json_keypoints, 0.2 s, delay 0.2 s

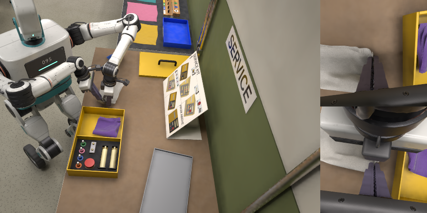R 335 141 66, 24 27 -93, 68 -73 -4, 2. L 371 178 15, -5 -3 -100, 68 -74 -1, 3. Base. Camera 1080 -416 1131, -34 54 -77, 75 65 13
{"right": {"points": [306.5, 108.5, 177.8, 327.5, 148.8, 66.2, 342.5, 132.7, 65.4]}, "left": {"points": [376.9, 182.2, 134.8, 379.2, 169.8, 15.0, 363.6, 186.8, 15.1]}, "base": [0.0, 0.0, 0.000]}

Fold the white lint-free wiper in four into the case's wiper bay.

{"right": {"points": [307.8, 111.0, 179.8, 327.8, 148.8, 67.3, 341.4, 134.1, 66.5]}, "left": {"points": [378.4, 187.0, 140.1, 379.2, 176.1, 20.1, 365.1, 191.5, 20.4]}}
